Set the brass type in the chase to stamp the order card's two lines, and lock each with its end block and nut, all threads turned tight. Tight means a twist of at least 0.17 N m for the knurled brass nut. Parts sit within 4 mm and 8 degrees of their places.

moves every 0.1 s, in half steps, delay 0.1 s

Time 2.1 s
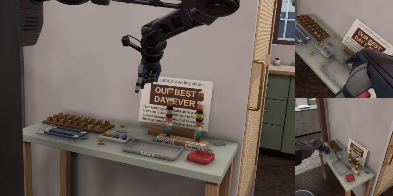C512 R496549515478597497514507599061t513489603i513589604m505537563r491534556l482533550e537482437

R417446566500494485500e485474620
R435438554504496480500e479450610
R450442544505498476500e472448590
R462448533507500477500e474452571
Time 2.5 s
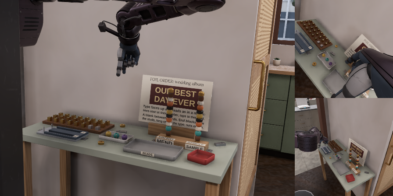C512 R481538528488599496511505599061t513489603i513589604m505537563r491534556l482533550e534479460

R475458522507500481500e478462548
R484468514506500487500e486472529
R492484506e495486511
hold
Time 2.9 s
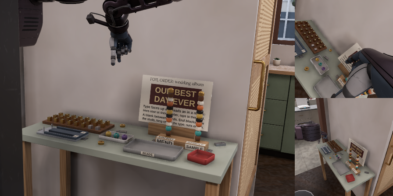C512 R477531532500600500511500599061t513489603i513589604m505537563r491534556l482533550e530472471

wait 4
R496498499
R494498498
hold
hold
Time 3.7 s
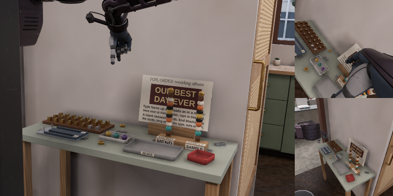C512 R477531532500600500512500599061t513489603i513589604m505537563r491534556l482533550e529471472

hold
B501502499
B505509495
B511519489
B517529483
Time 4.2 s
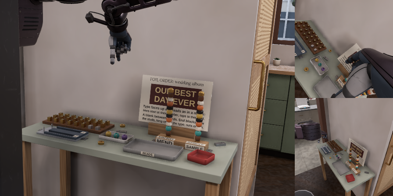C512 R477531532500600500512500599061t513489603i513589604m505537563r491534556l482533550e528471473

B523538478
B527546474
B532553469
B534556467
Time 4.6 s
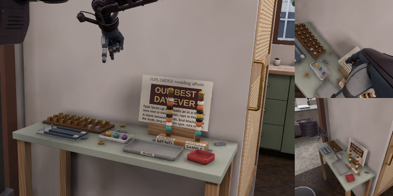C512 R469531540500600500518500598061t513489603i513589604m505537563r491534556l482533550e517471477

B536559465
B536560465
B536558465
B534556467
